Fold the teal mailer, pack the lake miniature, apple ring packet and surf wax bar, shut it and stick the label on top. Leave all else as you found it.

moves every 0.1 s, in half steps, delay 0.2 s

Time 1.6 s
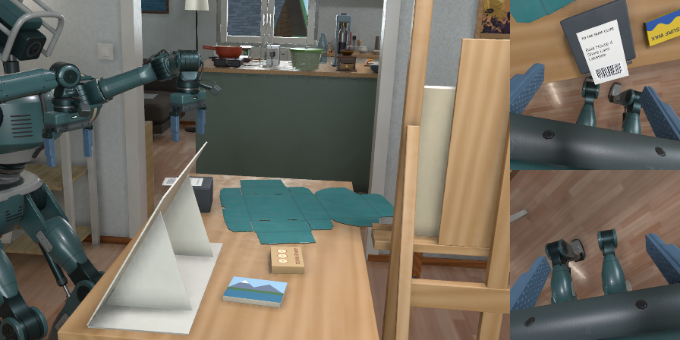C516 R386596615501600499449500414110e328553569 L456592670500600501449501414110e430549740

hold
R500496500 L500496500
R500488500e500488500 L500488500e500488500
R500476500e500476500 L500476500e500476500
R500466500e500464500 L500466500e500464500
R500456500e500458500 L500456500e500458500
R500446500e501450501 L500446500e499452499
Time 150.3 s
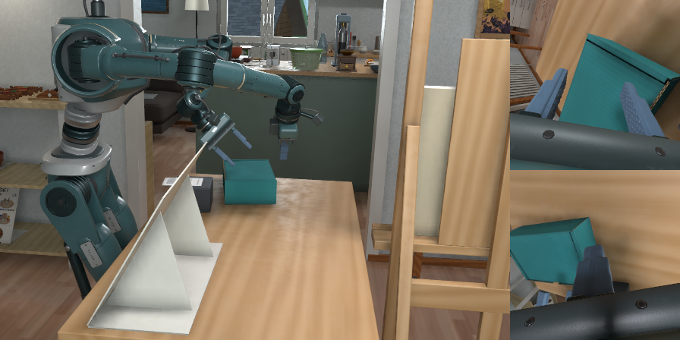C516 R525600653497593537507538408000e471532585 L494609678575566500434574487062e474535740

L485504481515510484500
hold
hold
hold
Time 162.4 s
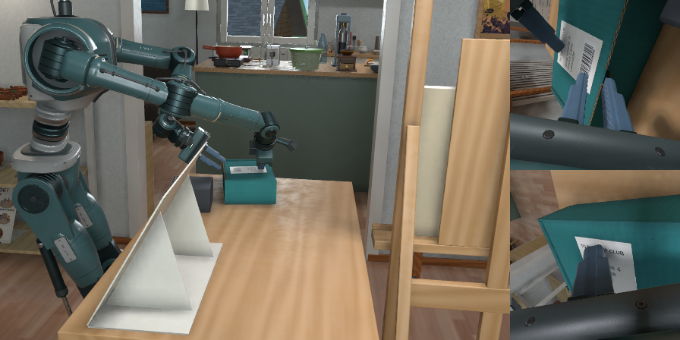C516 R510621704494576564507565424000e455557628 L478622701582557507443582495018e441548758

R483510498500496500500 L513510501
R465512497499492501500 L506504500
R449514496497488503500
R443514496497486503500
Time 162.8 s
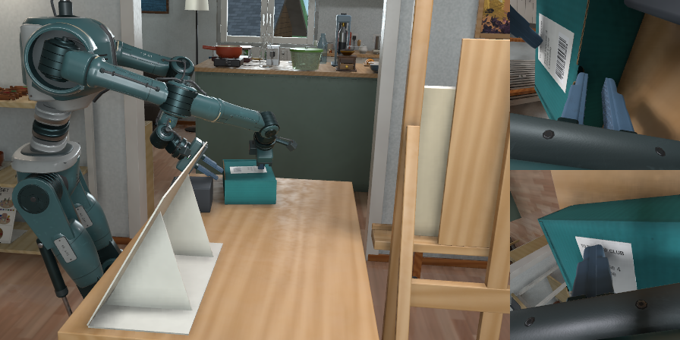C516 R509621704495576565508565425000e455557625 L477630701582557507443582495018e439555758

R442514497497486503500
R442514497499486504500
R442514497499486504500
R442514497499486504500e498496479
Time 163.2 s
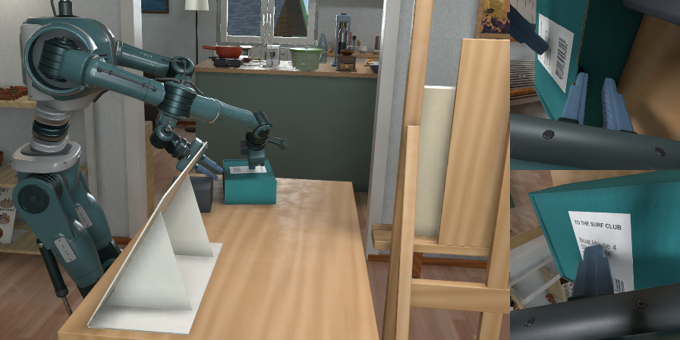C516 R501621703490577564515564425000e455556618 L477630701582557507443582495018e439555758

R442514497499484504500
R445514497497484506500
R458512498
hold
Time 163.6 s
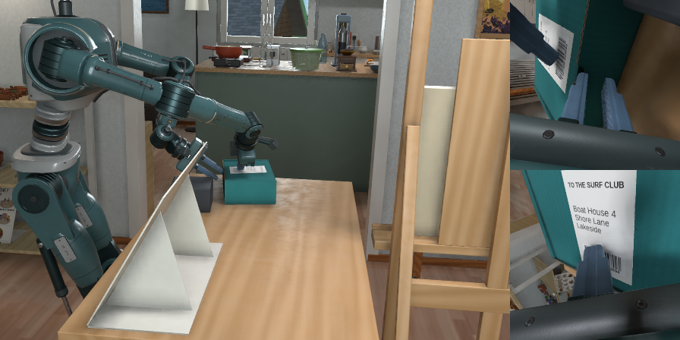C516 R492622702486576563521565427000e454555613 L477630701582557507443582495018e439555758

hold
hold
R493476487496498504540 L487470507499500504540
R495444470492502503540 L474442516499500510540
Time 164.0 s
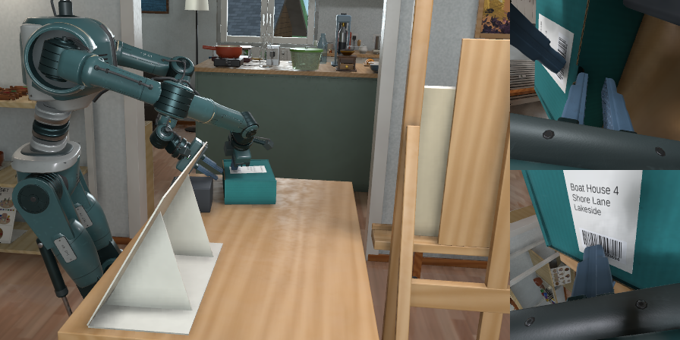C516 R489622702483576562522564427000e454555612 L477630701582557507443582495018e439555758

R510432440486508498540 L473434538498500523540
R515446418482510496540 L480446556498500531500
R521456405479512496540 L488452568498500537500e474418583
R519460405477512498535e486440445 L489454567497500538500e468420580
